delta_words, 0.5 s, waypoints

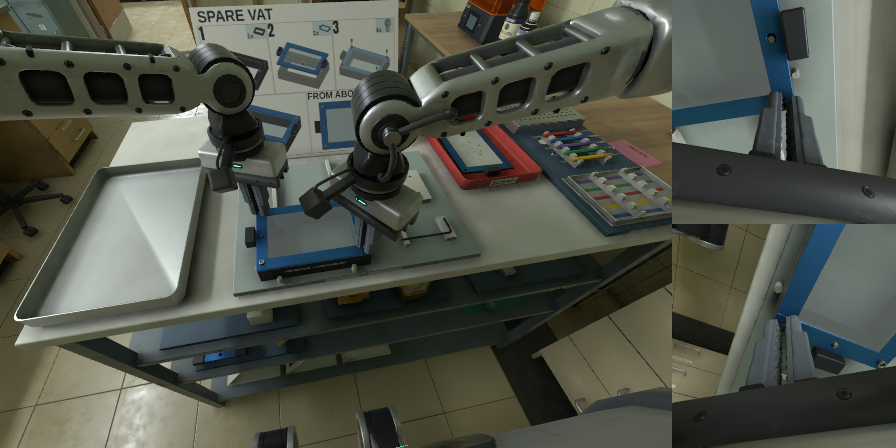R 47 346 251, 0 100 0, -73 0 69, 6. L -131 346 325, 0 100 0, -98 0 22, 6. Base. Head -10 50. Camera 411, 0 77 64, 100 0 0

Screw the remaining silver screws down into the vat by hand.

R up 1 near 1 cw 69 close 6 L right 0 cw 69 close 6 B500500500 E501499
